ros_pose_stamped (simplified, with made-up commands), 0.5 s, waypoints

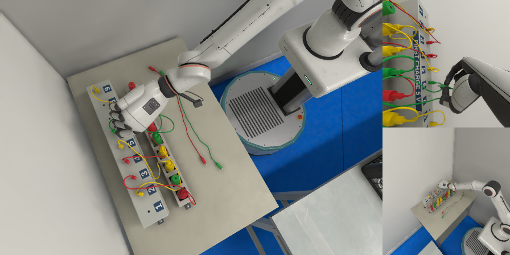R 900 -25 229, 55 -48 -68, 76 63 17, 0, tips 25 52 154, 28 79 157, 9 64 89, -15 61 79, -31 59 72. Base. Camera 849 273 891, -20 -25 -95, -89 45 7
pose: {position: {x: 0.9004, y: -0.0246, z: 0.2294}, orientation: {x: 0.422, y: 0.814, z: -0.095, w: 0.388}}
gripper: {position: 0.0000}
thumb: {thumb_x: 0.0249, thumb_y: 0.0519, thumb_z: 0.1538}
index: {index_x: 0.0278, index_y: 0.0785, index_z: 0.1569}
middle: {middle_x: 0.0093, middle_y: 0.0637, middle_z: 0.0890}
ring: {ring_x: -0.0147, ring_y: 0.0611, ring_z: 0.0791}
little: {little_x: -0.0312, little_y: 0.0595, little_z: 0.0719}
base: {forward: 0.0000, left: 0.0000, turn_left: 0.000}

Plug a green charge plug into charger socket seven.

pose: {position: {x: 0.9473, y: -0.0801, z: 0.1886}, orientation: {x: 0.335, y: 0.789, z: -0.189, w: 0.480}}
gripper: {position: 0.0003}
thumb: {thumb_x: 0.0279, thumb_y: 0.0749, thumb_z: 0.1418}
index: {index_x: 0.0308, index_y: 0.0555, index_z: 0.1419}
middle: {middle_x: 0.0093, middle_y: 0.0644, middle_z: 0.0883}
ring: {ring_x: -0.0143, ring_y: 0.0609, ring_z: 0.0781}
little: {little_x: -0.0302, little_y: 0.0588, little_z: 0.0728}
base: {forward: 0.0000, left: -0.0001, turn_left: 0.000}
